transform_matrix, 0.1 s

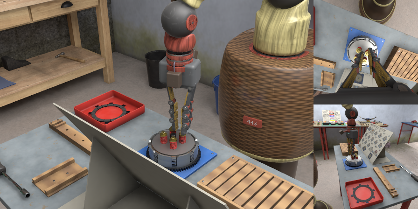R 457 -102 103, 0 0 -100, -19 98 0, 16. Camera 1154 331 620, -71 -51 -49, -57 82 -3
matrix: -0.981 -0.193 -0.005 0.457 -0.193 0.981 0.003 -0.102 0.004 0.003 -1.000 0.103; gripper: 0.016

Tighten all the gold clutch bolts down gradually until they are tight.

matrix: -0.759 -0.651 -0.006 0.456 -0.651 0.759 0.000 -0.116 0.005 0.004 -1.000 0.103; gripper: 0.015
